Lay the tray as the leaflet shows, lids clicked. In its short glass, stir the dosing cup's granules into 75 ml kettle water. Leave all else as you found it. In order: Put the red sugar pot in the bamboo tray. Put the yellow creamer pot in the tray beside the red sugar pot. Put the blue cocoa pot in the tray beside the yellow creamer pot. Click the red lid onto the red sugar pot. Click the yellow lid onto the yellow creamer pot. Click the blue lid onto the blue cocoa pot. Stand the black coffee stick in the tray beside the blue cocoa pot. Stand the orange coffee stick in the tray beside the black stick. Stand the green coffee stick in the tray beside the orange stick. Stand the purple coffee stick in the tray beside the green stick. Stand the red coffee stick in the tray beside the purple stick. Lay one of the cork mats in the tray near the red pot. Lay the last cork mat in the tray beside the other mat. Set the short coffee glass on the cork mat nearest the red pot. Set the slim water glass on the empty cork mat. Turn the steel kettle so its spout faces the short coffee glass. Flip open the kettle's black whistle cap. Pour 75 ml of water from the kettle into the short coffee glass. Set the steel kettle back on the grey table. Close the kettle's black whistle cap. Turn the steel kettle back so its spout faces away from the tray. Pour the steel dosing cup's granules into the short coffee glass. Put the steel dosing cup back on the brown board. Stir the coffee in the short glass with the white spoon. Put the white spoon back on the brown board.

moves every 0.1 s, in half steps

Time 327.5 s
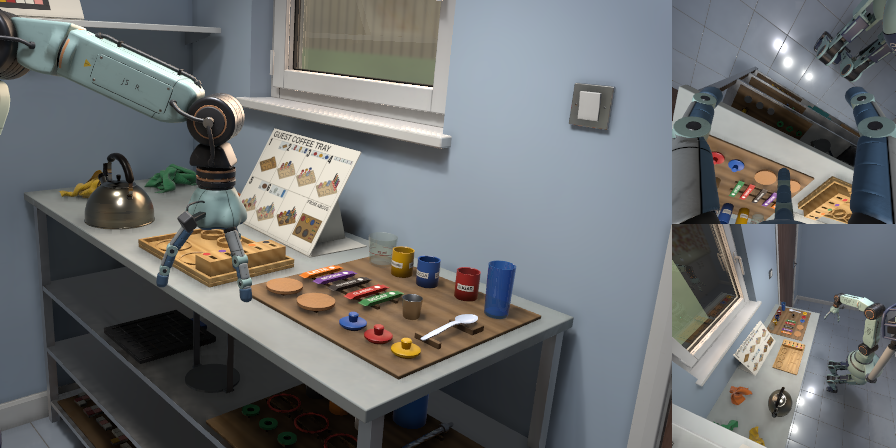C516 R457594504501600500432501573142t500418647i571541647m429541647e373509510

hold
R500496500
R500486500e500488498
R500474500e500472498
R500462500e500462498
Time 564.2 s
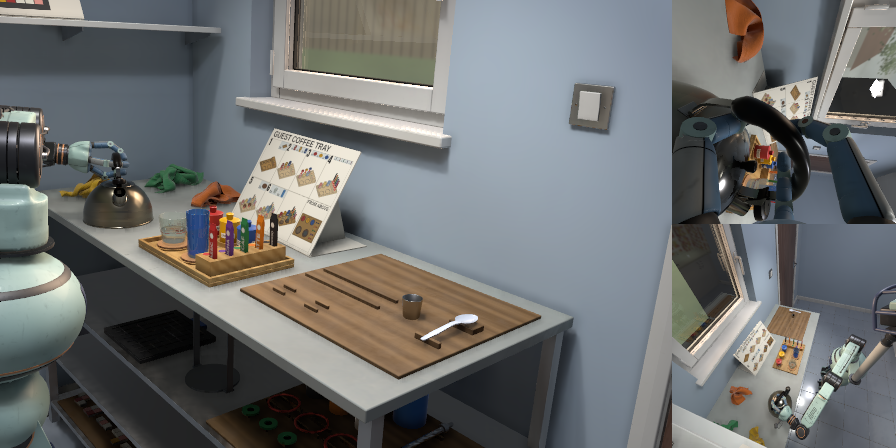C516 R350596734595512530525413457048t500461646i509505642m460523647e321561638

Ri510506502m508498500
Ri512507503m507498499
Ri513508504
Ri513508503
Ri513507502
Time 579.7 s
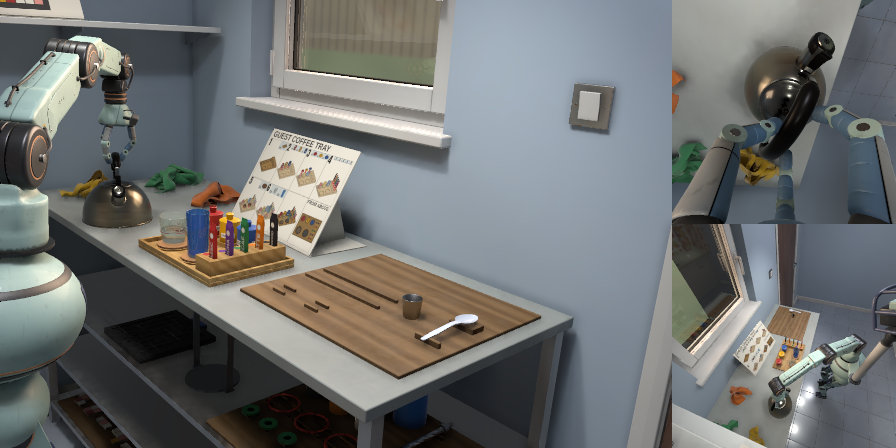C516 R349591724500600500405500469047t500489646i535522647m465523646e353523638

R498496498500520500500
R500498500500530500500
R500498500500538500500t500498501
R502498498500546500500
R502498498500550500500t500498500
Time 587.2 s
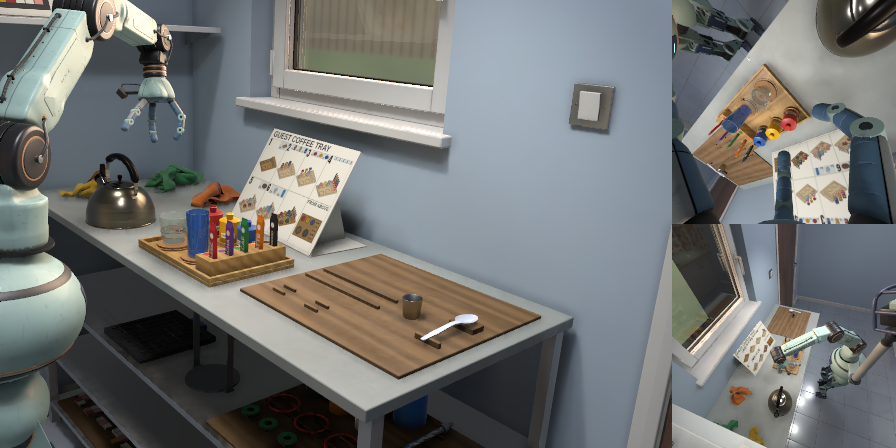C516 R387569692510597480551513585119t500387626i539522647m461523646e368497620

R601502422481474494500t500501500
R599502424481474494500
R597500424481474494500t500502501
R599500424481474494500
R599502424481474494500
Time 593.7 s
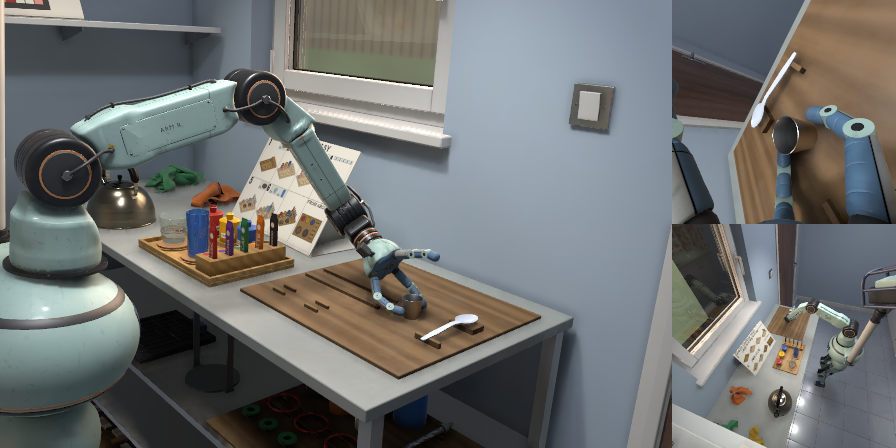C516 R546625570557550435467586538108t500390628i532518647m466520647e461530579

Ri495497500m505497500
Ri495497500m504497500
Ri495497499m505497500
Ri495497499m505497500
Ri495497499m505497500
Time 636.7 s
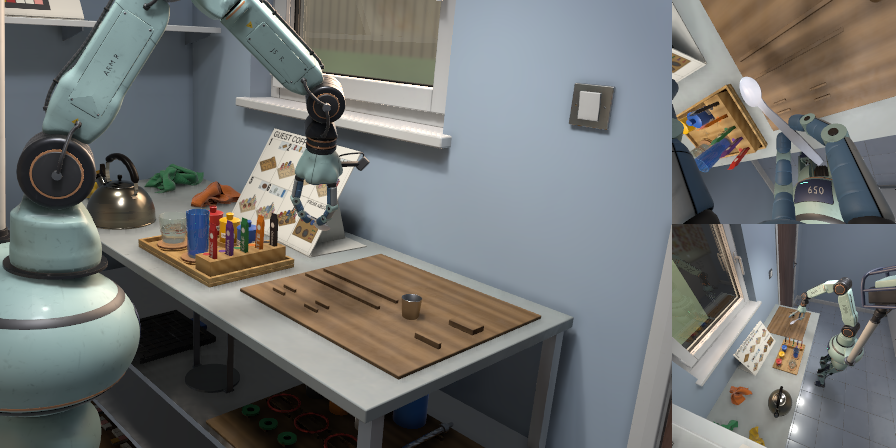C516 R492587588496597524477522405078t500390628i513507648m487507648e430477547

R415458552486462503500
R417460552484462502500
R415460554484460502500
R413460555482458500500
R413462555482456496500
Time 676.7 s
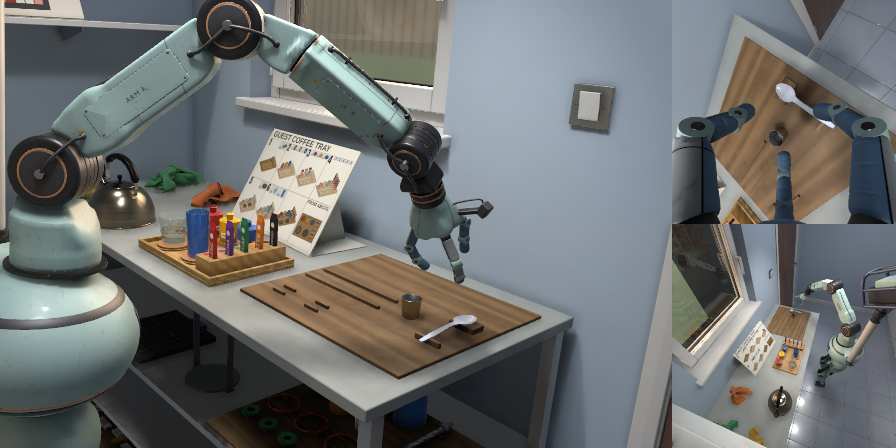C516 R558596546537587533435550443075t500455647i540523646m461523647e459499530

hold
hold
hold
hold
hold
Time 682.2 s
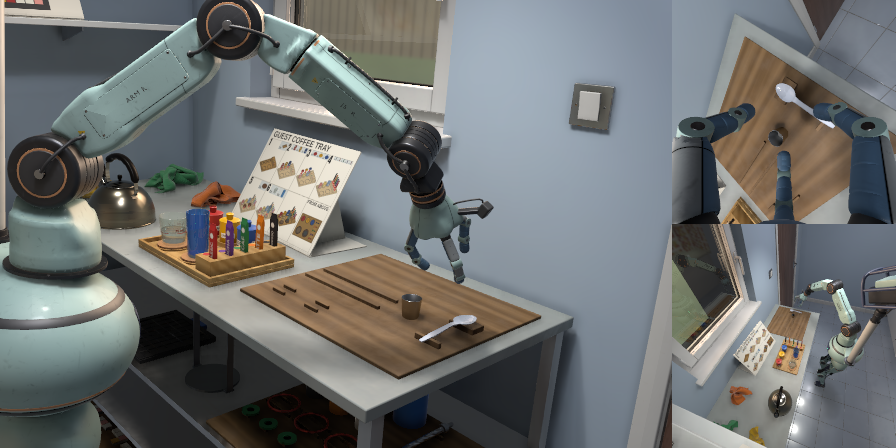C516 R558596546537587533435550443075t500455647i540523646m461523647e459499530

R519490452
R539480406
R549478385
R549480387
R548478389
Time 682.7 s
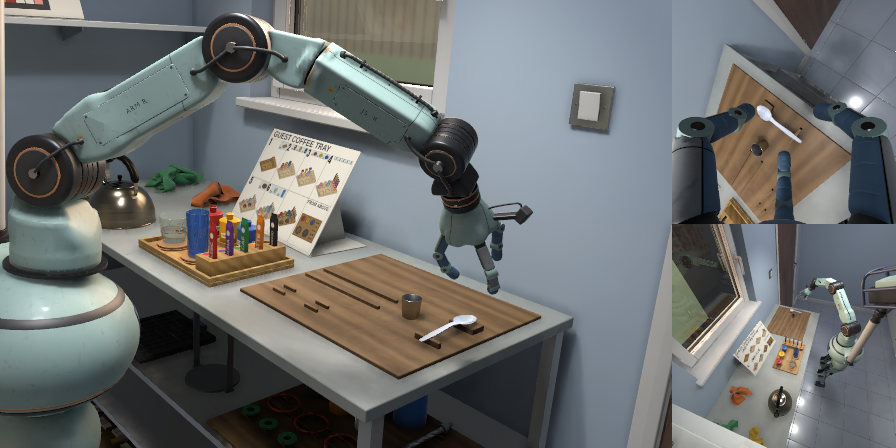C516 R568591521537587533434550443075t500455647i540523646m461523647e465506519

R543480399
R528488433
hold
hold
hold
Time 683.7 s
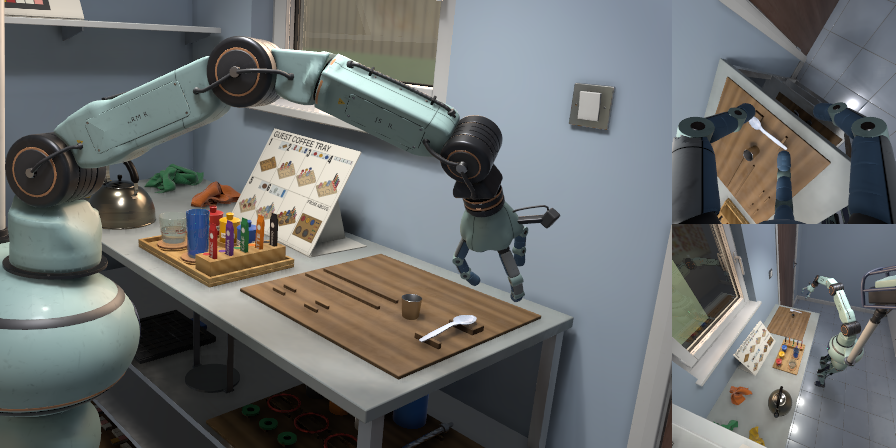C516 R573589510537587533434550443075t500455647i540523646m461523647e468514511

R502500498
hold
R500500500
hold
hold
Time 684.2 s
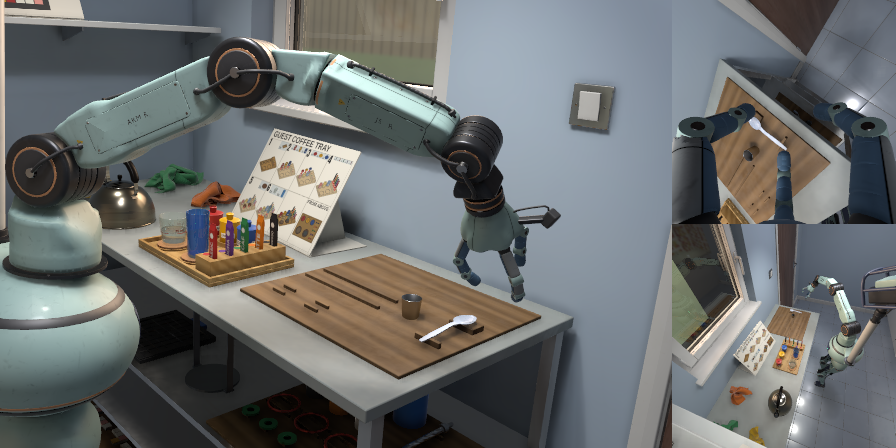C516 R573589510537587533434550443075t500455647i540523646m461523647e468515511

hold
hold
hold
hold
hold
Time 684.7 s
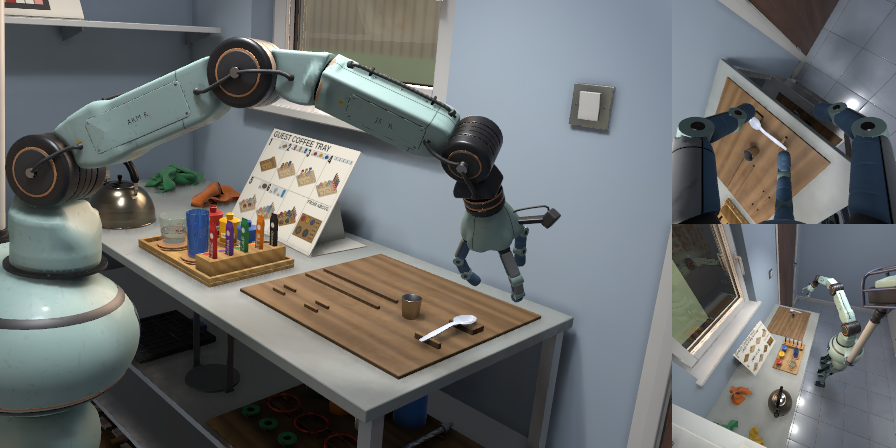C516 R573589510537587533434550443075t500455647i540523646m461523647e468515511

hold
hold
hold
hold
hold
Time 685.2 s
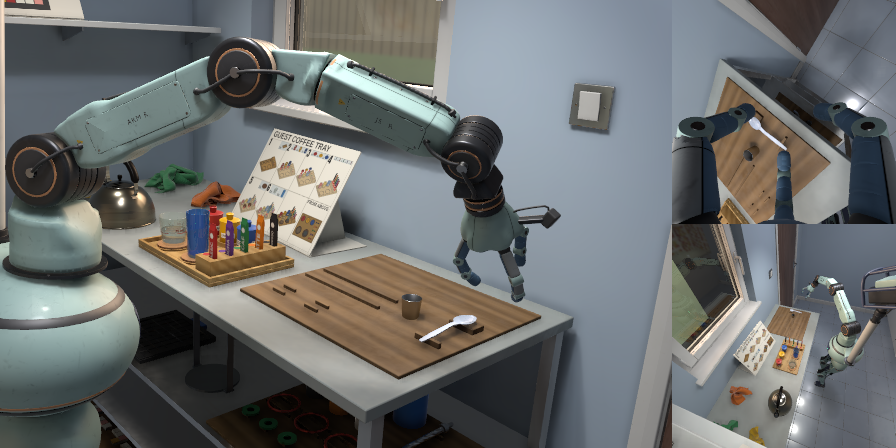C516 R573589510537587533434550443075t500455647i540523646m461523647e468515511

hold
hold
hold
hold
hold
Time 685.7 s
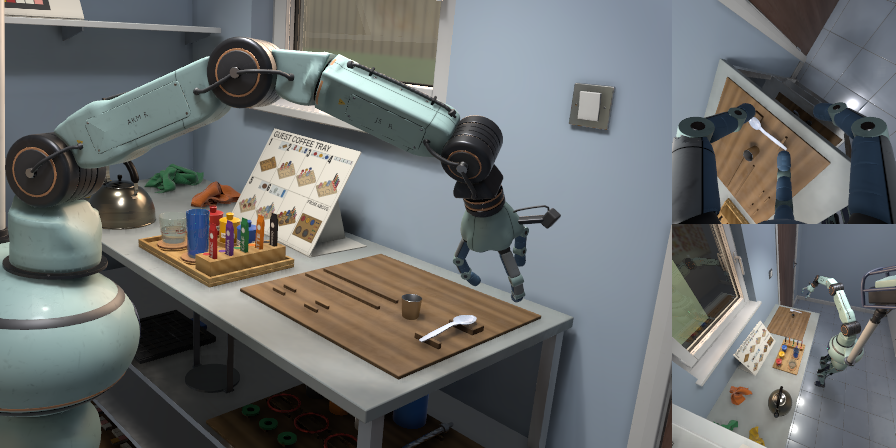C516 R573589510537587533434550443075t500455647i540523646m461523647e468515511

hold
hold
hold
hold
hold
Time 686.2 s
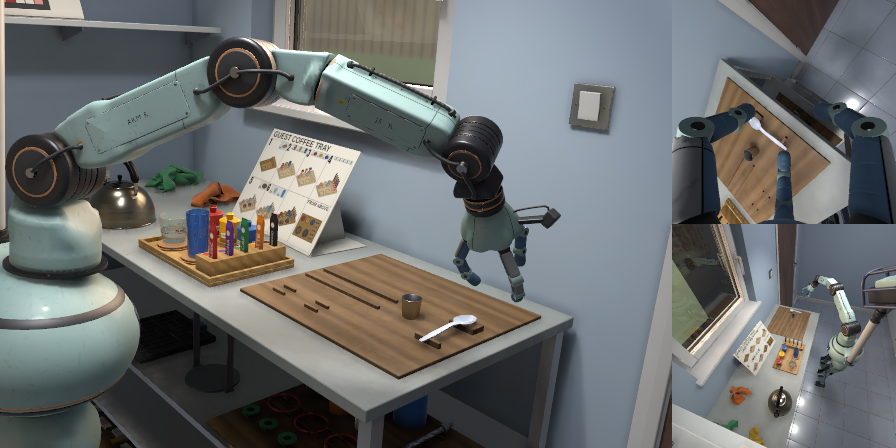C516 R573589510537587533434550443075t500455647i540523646m461523647e468515511

hold
hold
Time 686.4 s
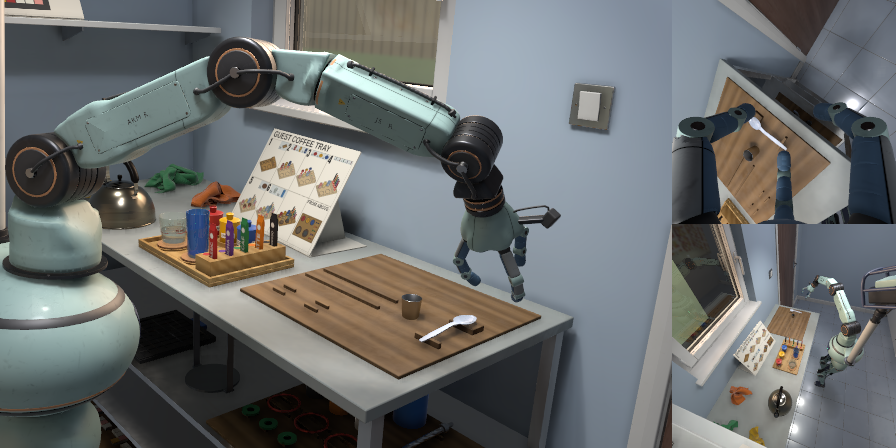C516 R573589510537587533434550443075t500455647i540523646m461523647e468515511

hold
hold
hold
hold
hold
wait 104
done
